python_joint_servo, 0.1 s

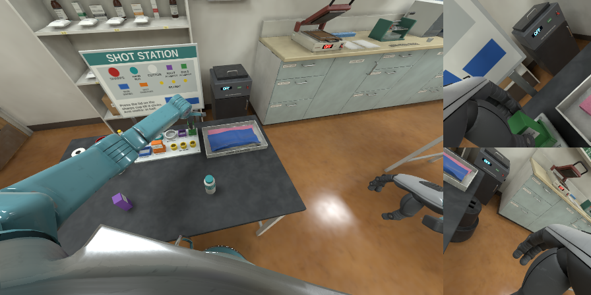R joints 12 111 -35 139 40 -37 75, 357 -377 203, 0 0 -100, 100 -1 0, 62, tips 15 8 124, 21 86 125, 4 85 125. L joints 55 24 -45 58 19 -62 48, 659 302 77, 2 1 -100, -93 -38 -2, 23, tips 15 -27 125, 22 -66 126, 4 -65 126. Torso joints 358. Base. Camera 125 17 608, 61 14 -78, 22 -98 0
right.servo_j([0.211, 1.942, -0.606, 2.430, 0.691, -0.638, 1.313])
right.gripper.move(0.062)
right.move_thumb(0.015, 0.008, 0.124)
right.move_index(0.021, 0.086, 0.125)
right.move_middle(0.004, 0.085, 0.125)
left.servo_j([0.965, 0.421, -0.783, 1.005, 0.335, -1.077, 0.845])
left.gripper.move(0.023)
left.move_thumb(0.015, -0.027, 0.125)
left.move_index(0.022, -0.066, 0.126)
left.move_middle(0.004, -0.065, 0.126)
torso.move(0.358)
base.move(0.000, 0.000, 0.000)

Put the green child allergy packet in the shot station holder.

right.gripper.move(0.063)
right.move_index(0.021, 0.085, 0.125)
right.move_middle(0.004, 0.085, 0.126)
left.servo_j([0.961, 0.415, -0.785, 0.990, 0.330, -1.063, 0.846])
left.gripper.move(0.008)
left.move_thumb(0.016, -0.037, 0.122)
left.move_index(0.022, -0.060, 0.124)
left.move_middle(0.005, -0.061, 0.125)
